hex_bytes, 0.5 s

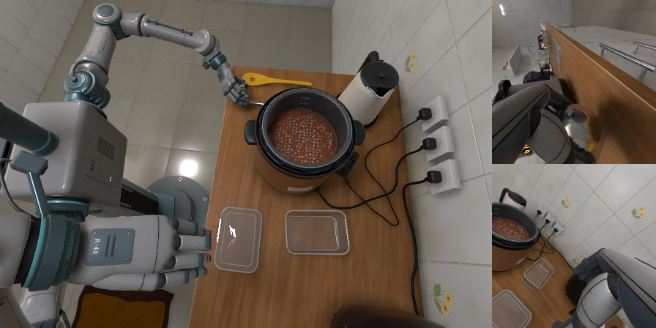R -112 361 12, 10 99 -4, 99 -10 6, 78, tips 15 1 122, 21 94 122, 4 94 123, -12 94 120, -28 94 102. L -26 792 564, 78 62 -9, 11 0 99, 72, tips 15 -4 123, 22 -92 122, 4 -90 123, -12 -84 120, -27 -85 105. Camera 1754, -2 94 33, 100 2 0

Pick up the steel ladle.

9CA82372248D6D956E6C08018948037FF79E80680178C80180175A8027FD79A8234F480945D8374FA82A62480080080080080080080E80E7FD800800800800800800
